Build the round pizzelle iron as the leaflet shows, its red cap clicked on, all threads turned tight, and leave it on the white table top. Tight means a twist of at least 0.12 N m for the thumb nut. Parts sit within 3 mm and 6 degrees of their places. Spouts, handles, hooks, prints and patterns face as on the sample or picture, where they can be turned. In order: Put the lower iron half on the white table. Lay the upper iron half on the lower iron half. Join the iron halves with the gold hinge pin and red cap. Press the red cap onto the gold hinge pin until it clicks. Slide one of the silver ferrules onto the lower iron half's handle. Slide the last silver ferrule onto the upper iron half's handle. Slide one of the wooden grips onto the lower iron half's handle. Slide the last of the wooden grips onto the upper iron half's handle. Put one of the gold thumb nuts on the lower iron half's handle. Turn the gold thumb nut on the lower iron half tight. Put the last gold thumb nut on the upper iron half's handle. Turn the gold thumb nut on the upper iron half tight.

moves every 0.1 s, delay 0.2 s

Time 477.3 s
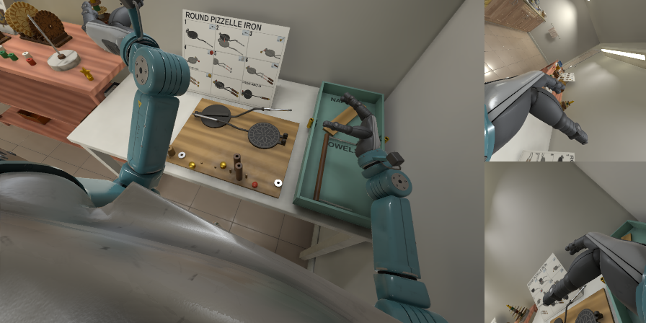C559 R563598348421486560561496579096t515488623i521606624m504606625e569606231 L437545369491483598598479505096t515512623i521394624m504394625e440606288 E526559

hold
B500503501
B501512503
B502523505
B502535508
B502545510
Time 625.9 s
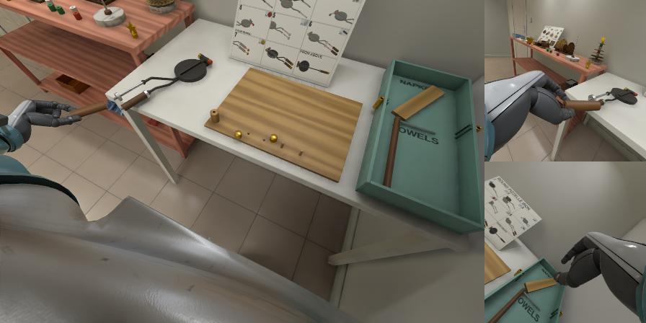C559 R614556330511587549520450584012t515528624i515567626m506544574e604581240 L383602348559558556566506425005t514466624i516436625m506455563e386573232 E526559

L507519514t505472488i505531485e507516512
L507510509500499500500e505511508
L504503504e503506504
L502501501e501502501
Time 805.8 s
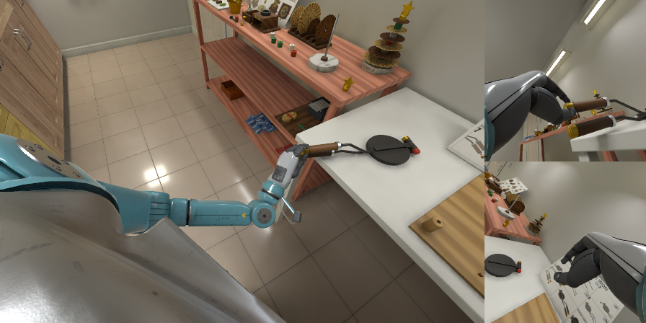C552 R631557303521587545536450579012t515528624i515567626m506544574e603583217 L546613347568520571507594467005t516467623i516439625m507455563e447606297 E538552

hold
Lt500495499i501506498
L500500500499500500500t499500500i500501500
L500500500498500500500t500501500i500499500
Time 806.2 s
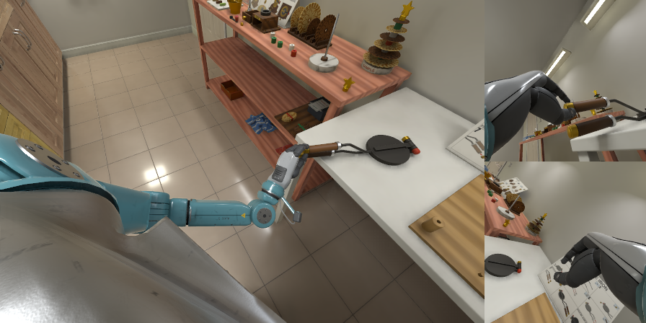C552 R631557303521587545536450579012t515528624i515567626m506544574e603583217 L546613347568520571507594467005t516467623i516439625m507455563e447606297 E538552

L500500501493500499500t500502500i500498500
L500499503476500495500t500502500i500498500
L499497504458499491500t500503500i500498500
L499496504452499489500t500506500i500495500m500501504e496505484
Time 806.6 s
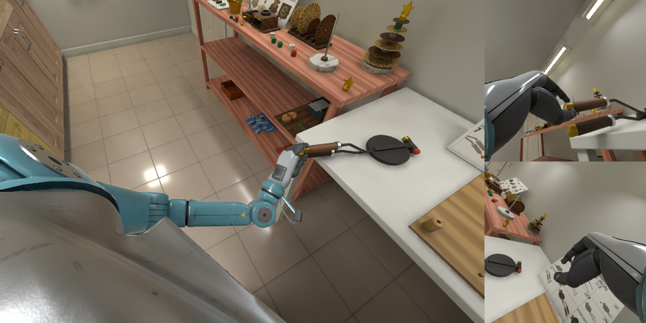C552 R631557303521587545536450579012t515528624i515567626m506544574e603583217 L546613348568529567510587452009t516469624i516435625m507455563e445607295 E538552

L499497504452500489500t500506500i500494500m500502507e501501495
L499499505452500489500i499494500m500502507e504498506
L499501504451500489500i499495500m499500506e506496514
L500502504449500489500t500502501i499497500m499500505e508493520
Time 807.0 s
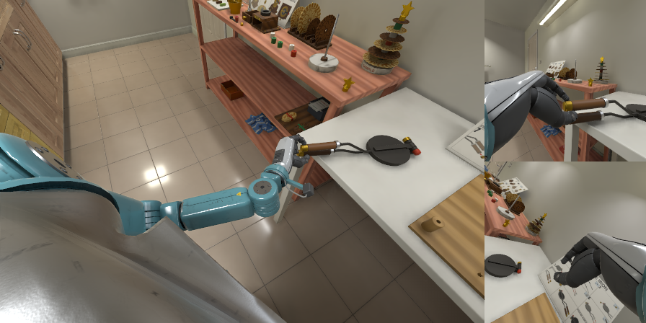C552 R631557303521587545536450579012t515528624i515567626m506544574e603583217 L546612349574553541520541411016t516475624i516430625m507456568e444608291 E538552

L500503504447500489500i499499500e510491522
L499503504446500489500i499501500m500500502e512491522
L499503503446500489500i500503500e513492519
L500503502446500488500
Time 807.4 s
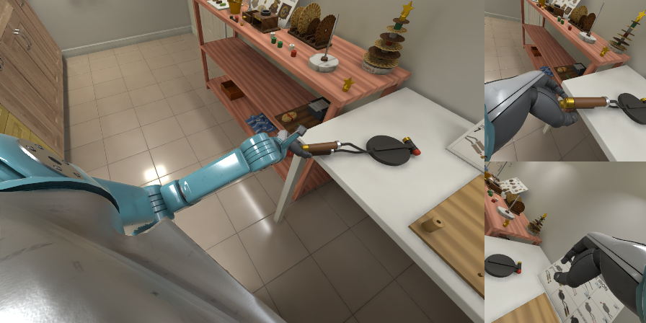C552 R631557303521587545536450579012t515528624i515567626m506544574e603583217 L546613349584555500522467408021t515477625i515426625m506457574e448606298 E538552

L500503501450500489500i500503500
L500501500468500493500
L501500500488500497500
hold
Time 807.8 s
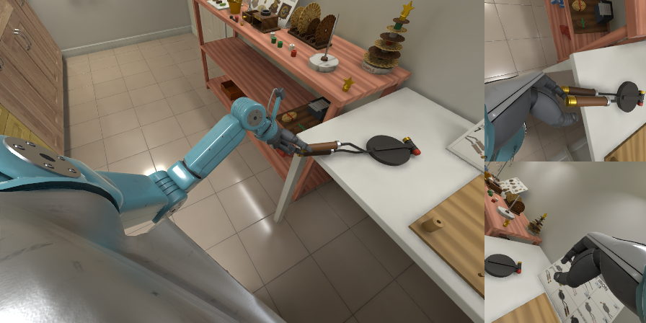C552 R631557303521587545536450579012t515528624i515567626m506544574e603583217 L546613349591527469511411455020t515477625i515428625m506457574e454603305 E538552

hold
hold
Lt500503500i500497500
hold
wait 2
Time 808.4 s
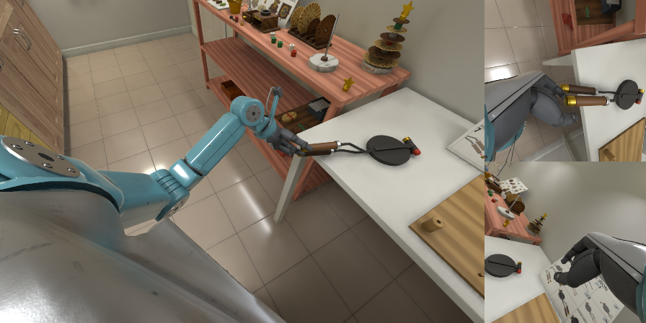C552 R631557303521587545536450579012t515528624i515567626m506544574e603583217 L546613349591525468510409459021t515479625i515427625m506457574e455602306 E538552

hold
hold
L494500499
L488500498
L483500498
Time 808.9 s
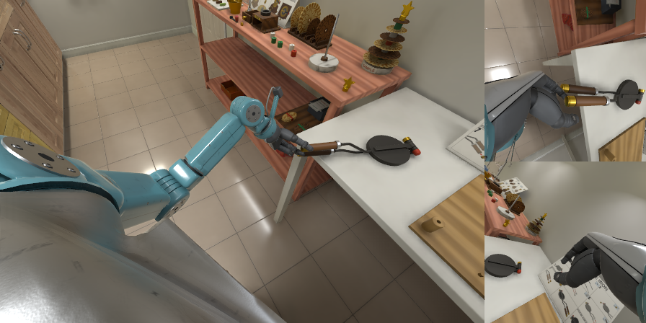C552 R631557303521587545536450579012t515528624i515567626m506544574e603583217 L546613349591525468510409459024t515480625i515426625m506457574e455602306 E538552

L481500498502501500500
L486499498514506502500
L493498499528509504500
L498497498535507505500
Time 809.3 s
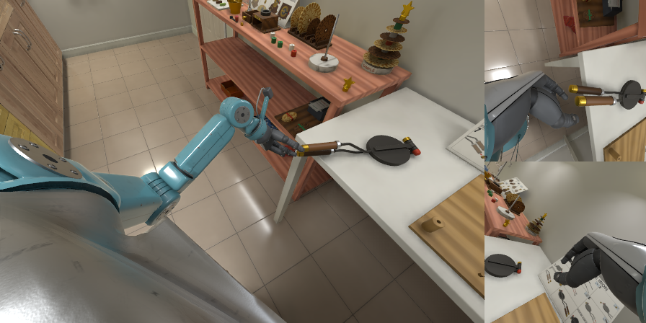C552 R631557303521587545536450579012t515528624i515567626m506544574e603583217 L538613348590529467510413451024t515480625i515426625m506457574e448603304 E538552

L500498497533503505500
L500498498521500503500
hold
L501500500501500500500
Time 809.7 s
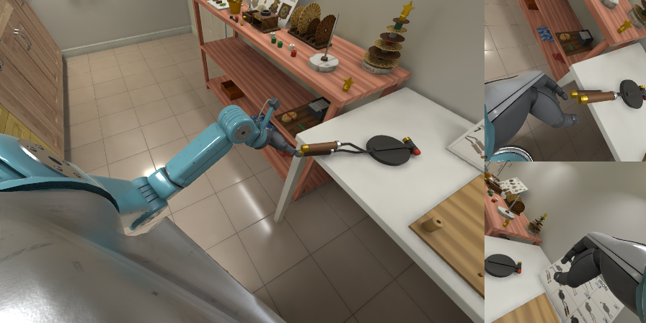C552 R631557303521587545536450579012t515528624i515567626m506544574e603583217 L537613348585547478511443419024t515480625i515426625m506457574e442604301 E538552

L501500500
hold
hold
L506500507t500498500i500502500
L513501513499500500500t500495499i500503500
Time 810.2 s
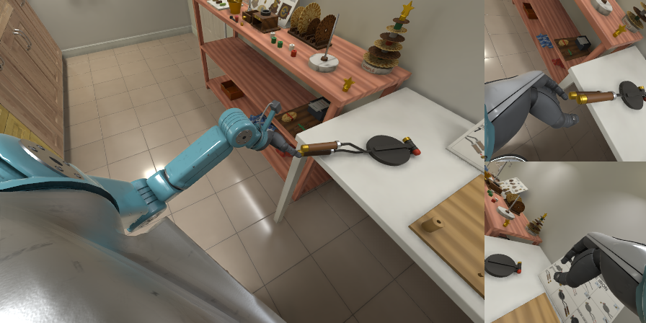C552 R631557303521587545536450579012t515528624i515567626m506544574e603583217 L538613348585548479511443418024t515480625i515426625m506457574e442604301 E538552

L519501511t500498500i500502500
L520500505t500496499i500503499
L514500501t500501500i500501500
hold
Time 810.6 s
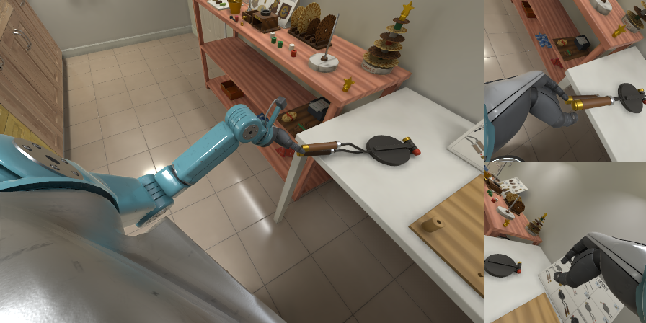C553 R631557303521587545536450579012t515528624i515567626m506544574e603583217 L542613351585547478511443419020t515477624i515428625m506457574e447603303 E538552

L500500501
hold
hold
hold
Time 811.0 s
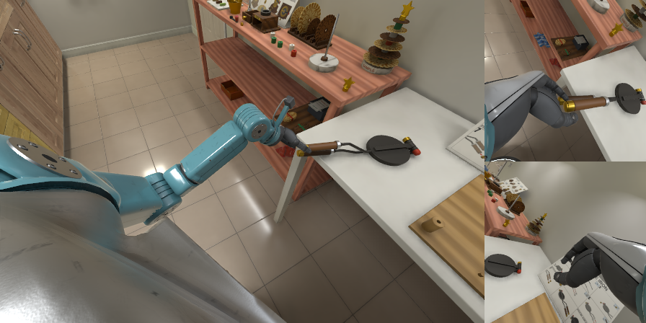C552 R631557303521587545536450579012t515528624i515567626m506544574e603583217 L546613352585547478511443419020t515477624i515429625m506457574e451603304 E538552

Lt500498500i500502500
Lt500496500i500504500
Lt500496500i500504500
Lt500496500i500505500
Lt500496500i500505500
Li500505500
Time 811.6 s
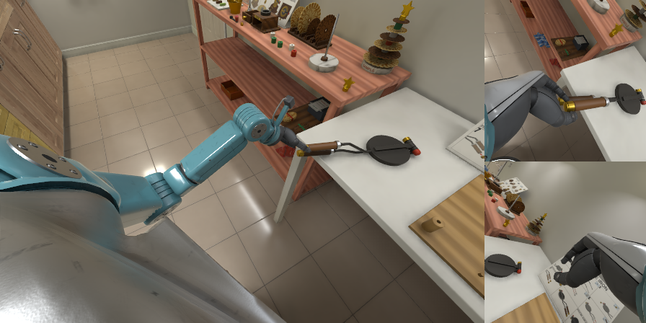C552 R631557303521587545536450579012t515528624i515567626m506544574e603583217 L546613352585547478511443419015t515474624i516432625m506457574e450603304 E538552

Lt500497500i500505500
Lt500496500i500505500
Lt500494499i501507498
Lt502479492i504521491m500500497
Lt504465484i507533482
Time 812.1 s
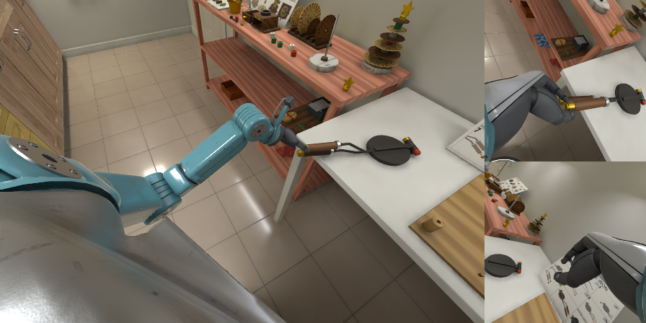C552 R631557303521587545536450579012t515528624i515567626m506544574e603583217 L546613352585547478511443419009t515471625i515437626m506457574e450603304 E538552

Lt504463481i506536480m500500497
Lt504463482i506536480m500500497
Lm500500497
Li507536480m500500497
Lm500500497
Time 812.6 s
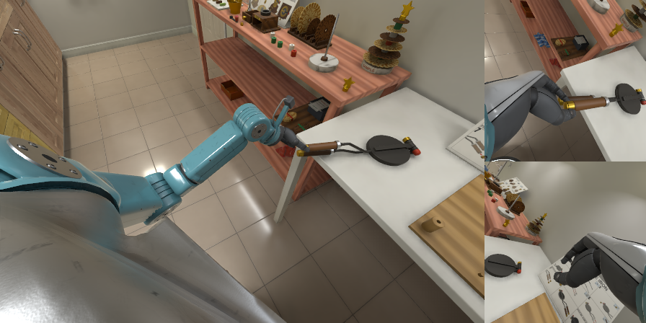C552 R631557303521587545536450579012t515528624i515567626m506544574e603583217 L546613352585547478511443419006t515469624i516439625m506456570e451603304 E538552

hold
Lm500500497
hold
Lm500500497
L500500499503500501500
L500499499506500501500
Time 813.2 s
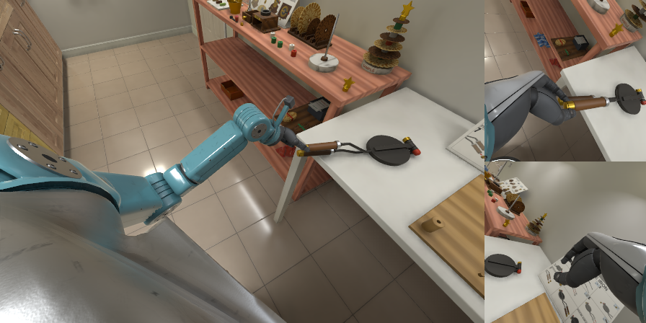C552 R631557303521587545536450579012t515528624i515567626m506544574e603583217 L546613352585547478511443419006t515469624i516439625m506456565e451603304 E538552

L500499499508500501500m500499499
L500500499509500501500
L500499499510500501500e494501498
L500499499511500501500
